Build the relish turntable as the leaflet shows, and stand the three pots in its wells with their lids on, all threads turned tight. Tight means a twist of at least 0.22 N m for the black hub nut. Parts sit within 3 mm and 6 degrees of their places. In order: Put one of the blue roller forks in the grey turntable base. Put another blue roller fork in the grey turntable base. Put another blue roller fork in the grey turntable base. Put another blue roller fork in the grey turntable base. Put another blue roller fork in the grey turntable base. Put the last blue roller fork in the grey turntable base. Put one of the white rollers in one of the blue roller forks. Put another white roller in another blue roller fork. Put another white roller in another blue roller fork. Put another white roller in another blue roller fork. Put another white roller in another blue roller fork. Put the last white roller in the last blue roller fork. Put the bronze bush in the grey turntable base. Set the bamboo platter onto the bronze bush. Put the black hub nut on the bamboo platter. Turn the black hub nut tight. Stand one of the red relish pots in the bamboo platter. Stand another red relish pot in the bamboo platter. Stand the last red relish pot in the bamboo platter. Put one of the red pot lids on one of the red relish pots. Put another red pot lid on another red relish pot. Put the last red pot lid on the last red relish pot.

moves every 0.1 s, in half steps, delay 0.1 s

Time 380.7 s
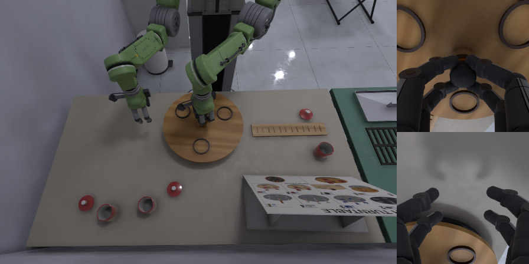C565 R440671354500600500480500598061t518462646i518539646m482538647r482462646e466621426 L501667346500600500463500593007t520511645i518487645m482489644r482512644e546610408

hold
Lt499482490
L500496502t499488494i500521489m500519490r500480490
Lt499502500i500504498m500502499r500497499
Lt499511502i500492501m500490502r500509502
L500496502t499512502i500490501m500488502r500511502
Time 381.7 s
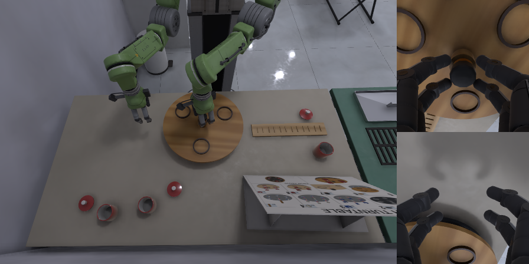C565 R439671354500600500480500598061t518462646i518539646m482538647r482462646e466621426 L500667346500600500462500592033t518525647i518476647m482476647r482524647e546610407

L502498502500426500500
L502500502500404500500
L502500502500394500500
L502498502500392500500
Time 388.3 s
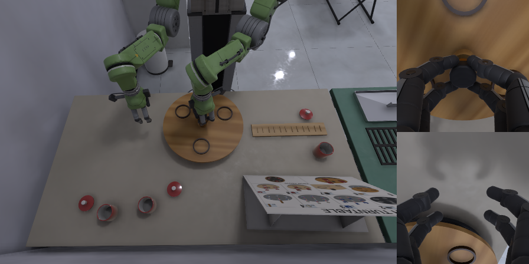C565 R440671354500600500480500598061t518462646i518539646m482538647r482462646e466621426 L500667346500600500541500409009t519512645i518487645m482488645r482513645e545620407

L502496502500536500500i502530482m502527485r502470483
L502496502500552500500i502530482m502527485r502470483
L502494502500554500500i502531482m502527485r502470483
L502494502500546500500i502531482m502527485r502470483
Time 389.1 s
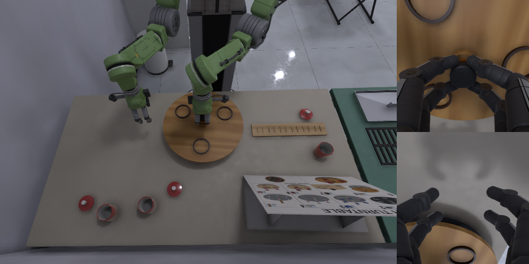C565 R440671354500600500480500598061t518462646i518539646m482538647r482462646e466621426 L500667346500600500498500400008t519512645i518487645m482488645r482513645e545619407

Li502530482m502527485r502470483
L502494502500508500500i502530482m502527485r502470483
L502494502500520500500i502530482m502527485r502470483
L502494502500538500500i502530482m502527485r502470483
L502494502500552500500i502531482m502527485r502470483
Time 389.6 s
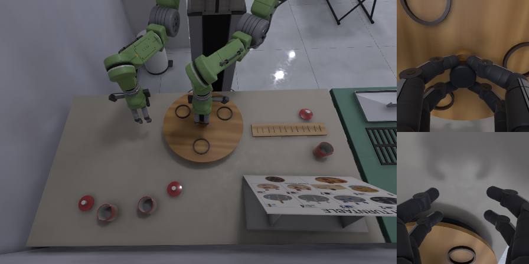C565 R440671354500600500480500598061t518462646i518539646m482538647r482462646e466621426 L501667346500600501484501401008t519512645i518487645m482488645r482513645e546619407

L502494502500556502500i502531482m502527485r502470483
L502494502498546502500i502531482m502527485r502470483
L502494502498530500500i502531482m502527485r502470483
Li502531482m502526486r502470483
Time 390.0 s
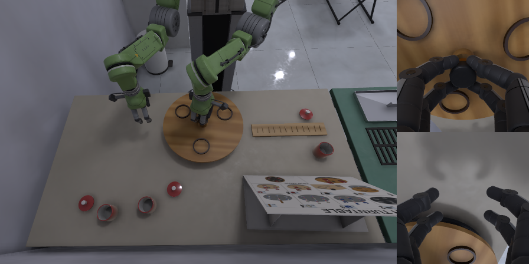C565 R440671354500600500480500598061t518462646i518539646m482538647r482462646e466621426 L501667346500600500455500411008t519512645i518487645m482489644r482513645e546618407

L502494500500506500500i502531482m502526486r502470483
Li502531482m503526486r502470483
Li502531482m503526486r503470483
L502494502500508500500i503531482m503526486r503470483
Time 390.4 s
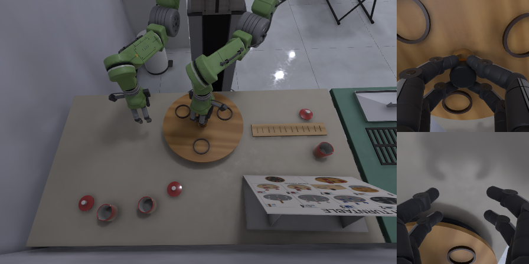C565 R440671354500600500480500598061t518462646i518539646m482538647r482462646e466621426 L501667346500600500453500412008t519512645i518487645m482489645r482513645e546618407

L502494502500520500500i503531481m503526485r503470483
L502496502500534500500i503531482m503526486r503470483
L502494500498550500500t499482490i500530483m500527484
L502494500498554500500
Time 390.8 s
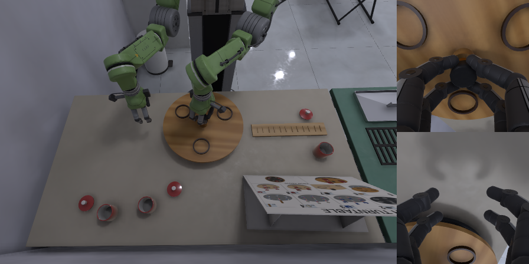C565 R440671354500600500480500598061t518462646i518539646m482538647r482462646e466621426 L501667346500600500436500423008t521511644i518487645m482491644r482512645e546617407

L502494498500546500500
L502494498500530500500
L502494496500516502500
Lt495485492m500521487r500473485
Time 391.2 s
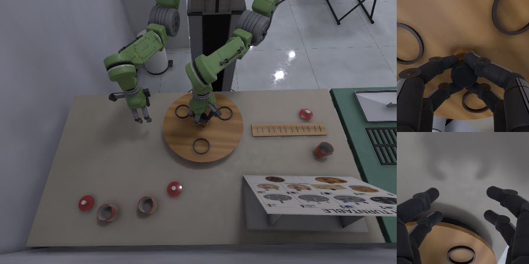C565 R440671354500600500480500598061t518462646i518539646m482538647r482462646e466621426 L501667346500600501421501439005t523508643i518487645m482495643r482510644e546617407

Lt495486492i500529484m500520487r500474485
hold
L502494496498512500500t495488493i500528485m500518488r500476487
L502494496498528500500
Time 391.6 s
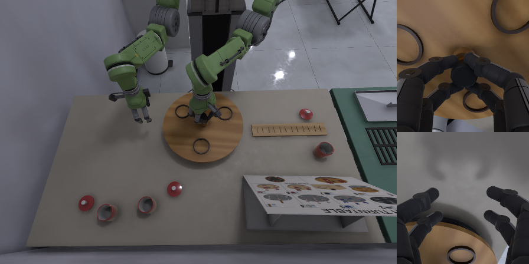C565 R440671354500600500480500598061t518462646i518539646m482538647r482462646e466621426 L501667346500600501419501441005t523508643i518487645m482495643r482510644e546617407

L502494496500542500500
L502494496500546500500i500527486m500517489
L500494496500538502500
hold
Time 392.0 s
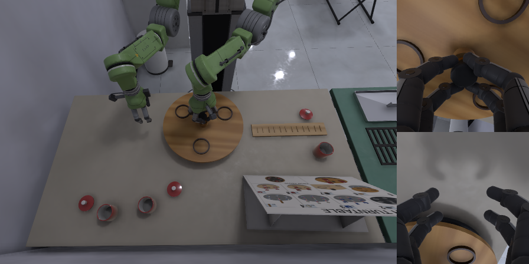C565 R440671354500600500480500598061t518462646i518539646m482538647r482462646e466621426 L501668346501600501407501464004t523506643i518486645m482496643r482510644e546616407

Lt495491494i500527486m500515490r500478488
L500494496498506500500t495491495i500526487m500514491r500478489
Lt495492495i500525487m500513491r500479489
hold
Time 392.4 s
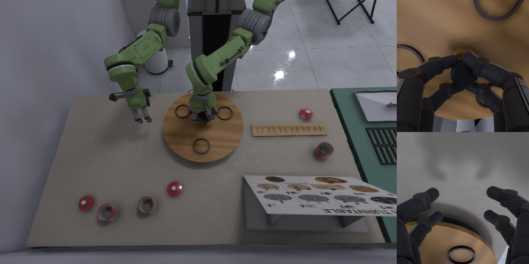C565 R440671354500600500480500598061t518462646i518539646m482538647r482462646e466621426 L501668346501600500406501466004t524506643i518486645m482496643r482510644e546616407

L500494496500512502500t495493496i500524488m500512492r500480490
L500492496500524502500
L500492496500534500500
L500492496498538500500i500524489m500510493r500481490
